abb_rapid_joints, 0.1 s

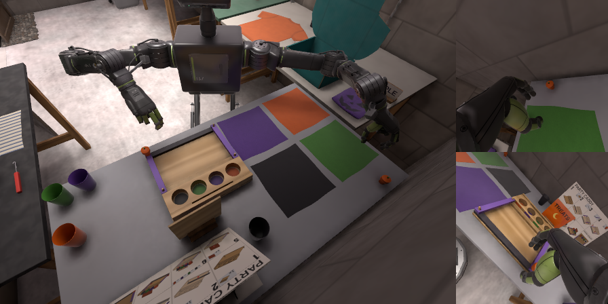R joints 103 72 -74 127 102 -73 14, 371 -203 154, 0 0 -100, 71 71 0, 56, tips 15 11 124, 23 82 125, 6 82 125, -10 40 66, -21 39 59. L joints 83 80 -63 89 51 -91 66, 465 607 133, 11 3 -99, -44 -90 -8, 47, tips 15 -16 124, 24 -78 125, 6 -78 125, -10 -40 66, -21 -39 60. Torso joints 237. Base. Camera 899 59 725, -56 2 -83, 2 100 1
T_ROB_R: MoveAbsJ [102.6,72.1,-74.2,127.5,101.7,-73.2,14.2], vmax, fine, tool0;
T_ROB_R: g_MoveTo 56.1;
T_ROB_R: Set_thumb [15.0,11.1,124.3];
T_ROB_R: Set_index [23.4,82.1,125.2];
T_ROB_R: Set_middle [6.3,82.2,125.4];
T_ROB_R: Set_ring [-9.8,39.9,66.0];
T_ROB_R: Set_little [-21.5,38.6,59.4];
T_ROB_L: MoveAbsJ [83.1,80.4,-62.6,88.7,50.7,-90.6,65.8], vmax, fine, tool0;
T_ROB_L: g_MoveTo 46.6;
T_ROB_L: Set_thumb [15.2,-16.1,124.0];
T_ROB_L: Set_index [23.6,-77.7,125.3];
T_ROB_L: Set_middle [5.8,-77.7,125.0];
T_ROB_L: Set_ring [-9.8,-40.2,66.2];
T_ROB_L: Set_little [-21.3,-39.2,59.7];
Set_torso [237.5];
Set_base [0.0,0.0,0.0];

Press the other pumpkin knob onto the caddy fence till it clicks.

T_ROB_R: Set_thumb [14.9,11.3,124.4];
T_ROB_R: Set_index [23.3,82.1,125.5];
T_ROB_R: Set_middle [6.2,81.8,125.3];
T_ROB_R: Set_ring [-9.9,40.3,65.7];
T_ROB_R: Set_little [-21.3,38.6,59.4];
T_ROB_L: MoveAbsJ [83.2,76.4,-62.9,82.7,46.2,-92.7,70.1], vmax, fine, tool0;
T_ROB_L: g_MoveTo 46.7;
T_ROB_L: Set_thumb [15.3,-16.2,124.1];
T_ROB_L: Set_index [23.6,-77.9,125.4];
T_ROB_L: Set_middle [5.8,-77.9,125.0];
T_ROB_L: Set_ring [-9.9,-40.4,65.8];
T_ROB_L: Set_little [-21.4,-38.5,59.4];
Set_base [0.0,-0.1,0.0];
